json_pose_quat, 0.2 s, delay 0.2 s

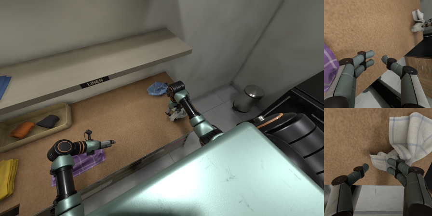R 478 -318 882, 0 -2 -100, 8 -100 2, 42, tips 0 -30 145, 12 29 147, -12 29 147. L 460 113 901, 11 -63 -77, -37 -74 55, 16, tips 0 17 145, 12 -16 146, -12 -16 147. Base. Head -28 55. Camera 117 -34 1586, 50 -27 -82, -47 -88 0
{"right": {"position": [0.478, -0.318, 0.882], "rotation": [0.009, 0.999, 0.042, -0.001], "gripper": 0.042, "thumb": [0.000, -0.030, 0.145], "index": [0.012, 0.029, 0.147], "middle": [-0.012, 0.029, 0.147]}, "left": {"position": [0.460, 0.113, 0.901], "rotation": [0.320, 0.926, -0.161, 0.117], "gripper": 0.016, "thumb": [0.000, 0.017, 0.145], "index": [0.012, -0.016, 0.146], "middle": [-0.012, -0.016, 0.147]}, "base": [0.000, 0.000, 0.000], "head": [-0.490, 0.961]}

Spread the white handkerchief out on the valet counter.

{"right": {"position": [0.477, -0.304, 0.873], "rotation": [0.009, 1.000, -0.024, 0.000], "gripper": 0.036, "thumb": [0.000, -0.027, 0.145], "index": [0.012, 0.026, 0.146], "middle": [-0.012, 0.026, 0.146]}, "left": {"middle": [-0.012, -0.016, 0.146]}, "head": [-0.488, 0.960]}
